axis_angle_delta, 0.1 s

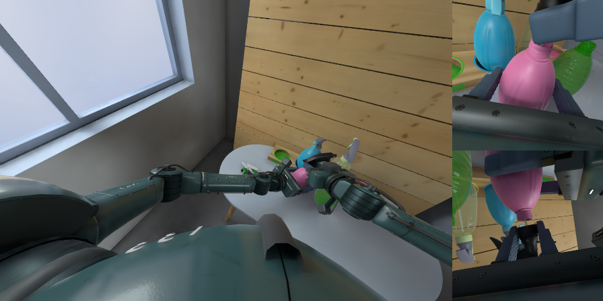R 503 -187 159, 85 19 -50, -22 97 0, 31. L 508 -189 72, 52 -80 -29, -84 -55 1, 82. Base. Camera 107 21 582, 67 18 -72, 26 -97 0

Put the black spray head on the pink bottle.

right position: 0.0 0.0 -0.6; gripper: 0.1
left position: 0.0 0.0 0.0; rotation: 0.26 -0.28 0.92 0.1; gripper: 7.8
base: 0.0 0.0 0.0
